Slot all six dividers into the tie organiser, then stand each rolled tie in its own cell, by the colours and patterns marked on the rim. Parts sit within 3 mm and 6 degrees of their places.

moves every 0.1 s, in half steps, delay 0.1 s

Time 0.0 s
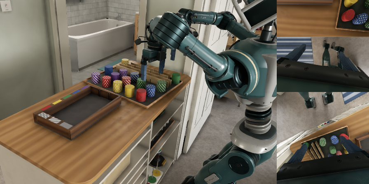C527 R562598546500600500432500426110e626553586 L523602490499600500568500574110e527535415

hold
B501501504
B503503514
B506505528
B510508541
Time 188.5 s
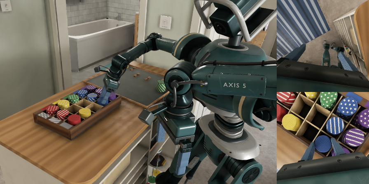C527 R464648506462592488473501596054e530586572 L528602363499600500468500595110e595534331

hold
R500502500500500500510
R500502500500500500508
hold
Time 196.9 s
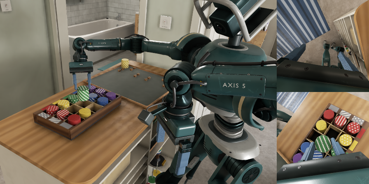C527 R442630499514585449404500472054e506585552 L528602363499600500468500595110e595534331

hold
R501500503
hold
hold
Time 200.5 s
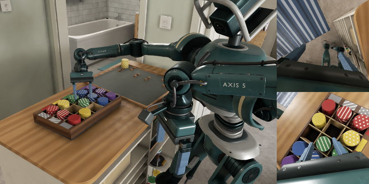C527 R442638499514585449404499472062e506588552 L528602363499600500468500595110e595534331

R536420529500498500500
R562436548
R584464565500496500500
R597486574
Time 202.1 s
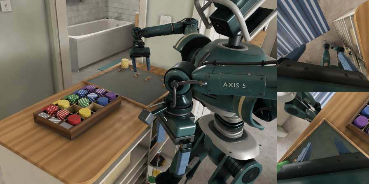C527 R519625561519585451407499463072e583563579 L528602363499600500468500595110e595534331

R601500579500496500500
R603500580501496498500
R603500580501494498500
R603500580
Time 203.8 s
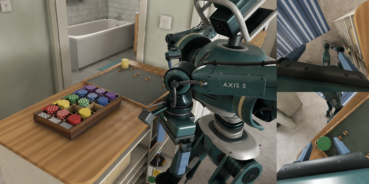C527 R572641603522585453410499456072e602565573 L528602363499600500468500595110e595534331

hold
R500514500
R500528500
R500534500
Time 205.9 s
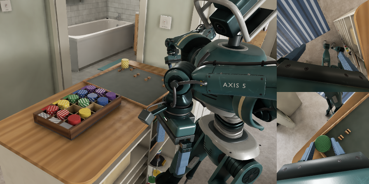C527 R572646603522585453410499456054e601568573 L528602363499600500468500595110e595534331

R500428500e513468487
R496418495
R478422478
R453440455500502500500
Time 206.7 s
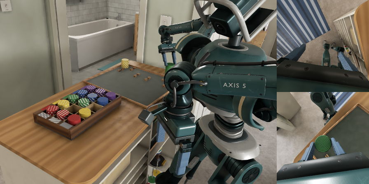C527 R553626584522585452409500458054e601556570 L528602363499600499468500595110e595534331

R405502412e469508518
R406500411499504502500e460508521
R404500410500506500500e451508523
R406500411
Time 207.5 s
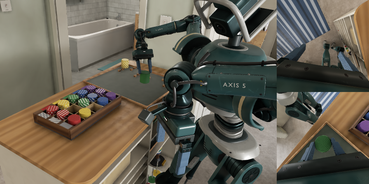C527 R513626546518585451407500464054e576560579 L528602363499600500468500595110e595534331

R404500410499506502500
R405500412
R405500412499504502500
R405500412500506500500
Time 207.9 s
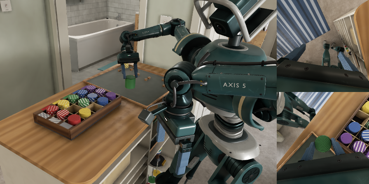C527 R493626526517585450406499467054e554568580 L528602363499600500468500595110e595534331

R406500414500506500500
R406500414499504502500
R405500412499504502500
R406500414501506503500e396540443
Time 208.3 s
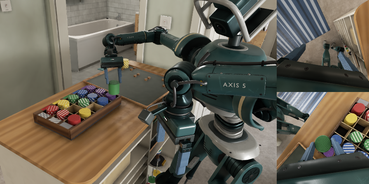C527 R471625505516585449404500471054e530581573 L528602363499600499468500595110e595534331

R410504416e403528436
R418508424501504503500
R446522452
R474532481500502500500
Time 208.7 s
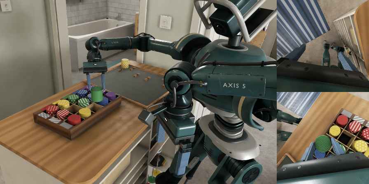C527 R457628491514585449404500473054e514586560 L528602363499600500468500595110e595534331

R492524497
hold
hold
hold
R499518502
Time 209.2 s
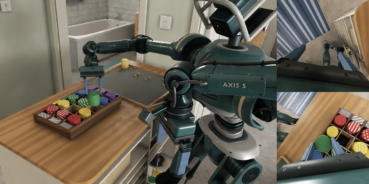C527 R456630491514585449404500473054e513587560 L528602363499600500468500595110e595534331

R499538502
R500552500
R500554500
R500550500
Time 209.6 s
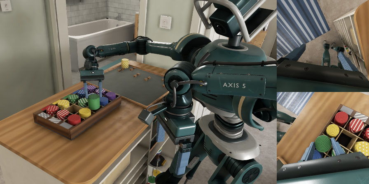C527 R456639491514585449404500473054e513590559 L528602363499600500468500595110e595534331

R500542500
R499532502
R500520500
hold
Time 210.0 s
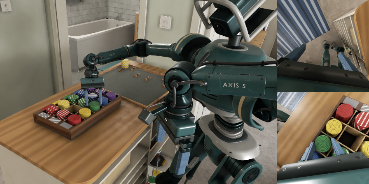C527 R456647491514585449404499473054e513592558 L528602363499600500468500595110e595534331

hold
R500502500500500500510
R500502500500500500508
hold
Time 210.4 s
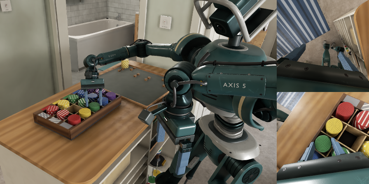C527 R456648491514585449404499473062e513592558 L528602363499600500468500595110e595534331

R500500500
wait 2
R500478500
R500452500
R501426506500502500500
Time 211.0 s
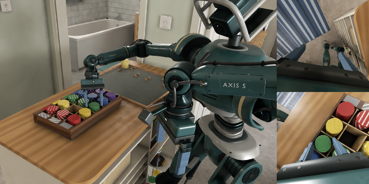C527 R456643491514585449404499473062e513591559 L528602363499600500468500595110e595534331

R502416516500508500510
R506420542500522500500
R510436572500536500500
R512460597498546499500
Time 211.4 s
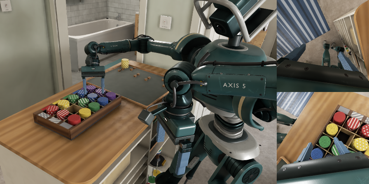C527 R457627500506585448401499488072e520585566 L528602363499600500468500595110e595534331

R513484610498554499500
R515498615500558500500
R515500618501558498500
R516500621501556498500
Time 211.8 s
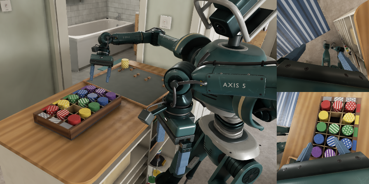C527 R460625524484585449404500529072e540576577 L528602363499600500468500595110e595534331

R514500620500556500500
R515500618500558500500e581468515
R517502619500558500500e571472509
R517500619500556500500
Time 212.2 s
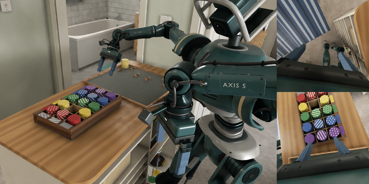C527 R463625547467585458422500563072e557568581 L528602363499600500468500595110e595534331

R517502622501556498500
R517500622500556500500
R517500622502556501500
R518500620502558501500
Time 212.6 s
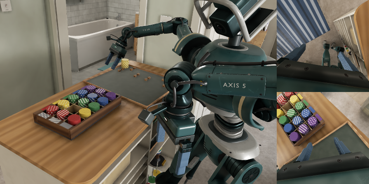C527 R467625576452585478459501591072e567562580 L528602363499600500468500595110e595534331

R521502624501558498500e519484496
R522500623501556498500e511490498
R522500625500558500500
R522500623502558501500
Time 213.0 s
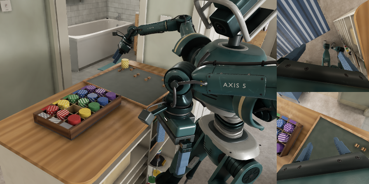C527 R470625600448585497496501600072e569559580 L528602363499600500468500595110e595534331

R522500623502558501500
R523500621501556498500
R526500623501558498500
R526500623500558500500
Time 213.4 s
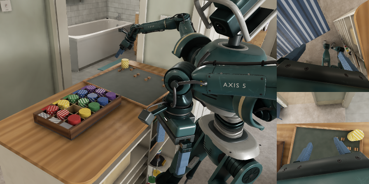C527 R476626630453585522543501590072e564558580 L528602363499600500468500595110e595534331

R526502620502556501500
R523512616501554498500
R523526606501550498500
R517548576500538500500
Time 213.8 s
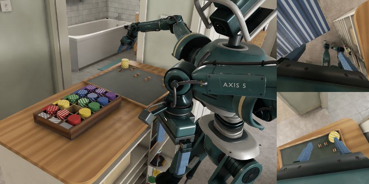C527 R482628655465586538575501566072e551566580 L528602363499600500468500595110e595534331

R510564543500522500500
R504562519503510499500
R500548507
R500526500
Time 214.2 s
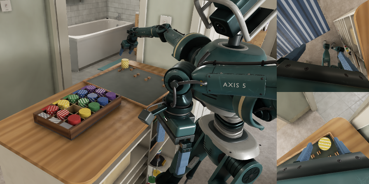C527 R483640661469585543582500558072e543575578 L528602363499600500468500595110e595534331

hold
hold
hold
R498516499
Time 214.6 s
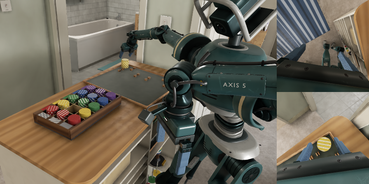C527 R483641661469585543581500558072e543575578 L528602363499600500468500595110e595534331

R500530500498500499500
R500534500
R501528498
R501518498
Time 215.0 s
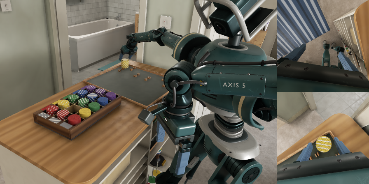C527 R483648660470586542581500558072e540579577 L528602363499600500468500595110e595534331

hold
hold
R500500500500500500477
hold
hold
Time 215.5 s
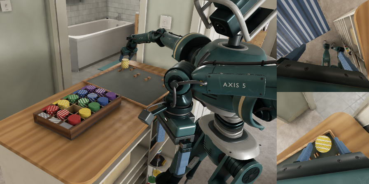C527 R483648660470586542581500558067e539580577 L528602363499600500468500595110e595534331

hold
hold
hold
R500500500500500500494
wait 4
R500480500
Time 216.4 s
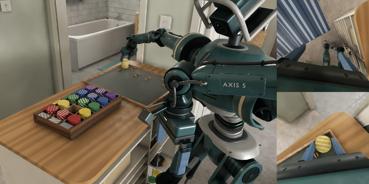C527 R483648660470586542581500558054e539580577 L528602363499600500468500595110e595534331

R500456500
R502432501
R499420494
R492422476500496500500e549454509
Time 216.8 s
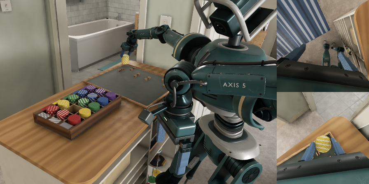C527 R483636660470586542582500558054e545573579 L528602363499600500468500595110e595534331

R484434448500490500500
R473462417500482500500
R466484393500476500500
R461500378497474501500
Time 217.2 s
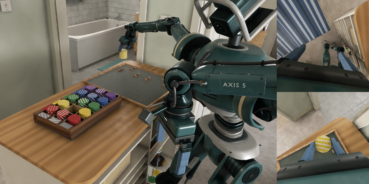C527 R478626644465585539574500567054e557561580 L528602363499600500468500595110e595534331

R463504379497476501500
R461504378498476499500
R461502378498476499500e511482495
R461502378499474502500e507490497
